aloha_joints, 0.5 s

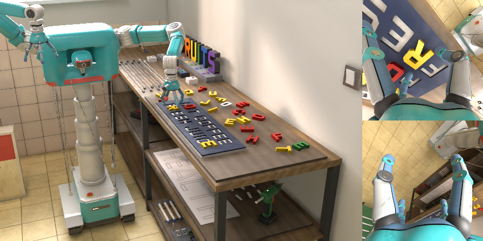R joints 141 70 -111 113 -47 82 147, 359 -217 323, 0 0 -100, 0 100 0, 126, tips 0 -73 123, 72 0 123, 0 72 123, -72 0 123. L joints 84 69 -93 86 -81 68 -60, 519 386 58, 4 0 -100, -3 -100 0, 69, tips 0 41 124, 98 0 107, 0 -41 123, -98 0 107. Torso joints 440. Base. Camera 2445 -270 844, -86 31 -40, 35 94 -2
[1.460, 1.211, -1.631, 1.506, -1.409, 1.195, -1.044, 0.55, 0.000, 0.041, 0.124, 0.098, 0.000, 0.107, 0.000, -0.041, 0.123, -0.098, 0.000, 0.107, 2.461, 1.223, -1.945, 1.978, -0.818, 1.438, 2.569, 1.00, 0.000, -0.073, 0.123, 0.072, 0.000, 0.123, 0.000, 0.072, 0.123, -0.072, 0.000, 0.123, 0.440, 0.000, 0.000, 0.000]

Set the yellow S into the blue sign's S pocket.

[1.448, 1.530, -1.641, 2.004, -1.497, 1.177, -0.718, 0.55, 0.000, 0.041, 0.124, 0.096, 0.000, 0.108, 0.000, -0.041, 0.124, -0.097, 0.000, 0.108, 2.462, 1.223, -1.945, 1.979, -0.818, 1.438, 2.570, 1.00, 0.000, -0.073, 0.123, 0.072, 0.000, 0.123, 0.000, 0.072, 0.123, -0.072, 0.000, 0.123, 0.440, 0.000, 0.000, 0.000]
